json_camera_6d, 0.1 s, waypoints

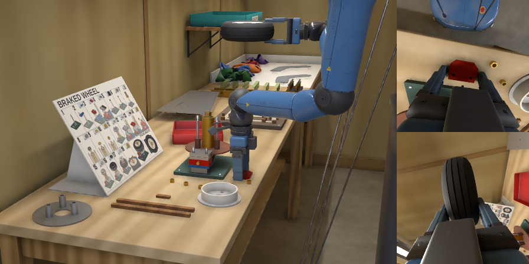R 264 -387 1904, -99 -4 16, 1 96 28, 68. L 133 123 1541, 3 96 27, -30 26 -92, 78. Camera 556, -1 -96 -28
{"right": {"position": [0.264, -0.387, 1.904], "rotation": [0.162, -0.274, 0.948, 0.008, 0.961, 0.277], "gripper": 0.068}, "left": {"position": [0.133, 0.123, 1.541], "rotation": [0.953, 0.056, -0.297, -0.301, 0.264, -0.916], "gripper": 0.078}}

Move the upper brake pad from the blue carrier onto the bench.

{"right": {"position": [0.264, -0.389, 1.903], "rotation": [0.162, -0.274, 0.948, -0.010, 0.960, 0.280], "gripper": 0.058}, "left": {"position": [0.131, 0.095, 1.532], "rotation": [0.984, 0.022, -0.179, -0.179, 0.272, -0.946], "gripper": 0.078}}
